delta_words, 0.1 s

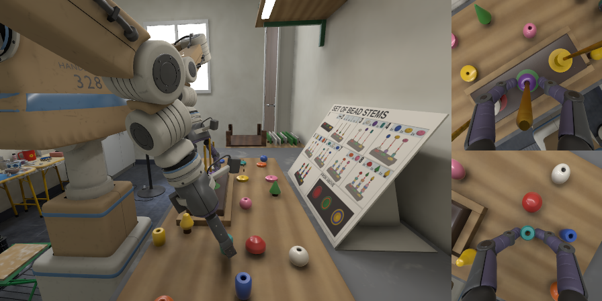R -8 254 324, 36 92 15, 37 0 -93, 19, tips 0 -17 146, 0 19 146. L -48 216 573, 33 92 -21, -55 0 -84, 34, tips 0 27 146, 0 -24 146. Base. Camera 300, -1 25 97, 100 2 0

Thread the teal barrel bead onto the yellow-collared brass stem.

R left 2 up 41 away 10 close 15t500511496i500485495 L up 27 away 1 open 11t500504500i500493500 B500500500
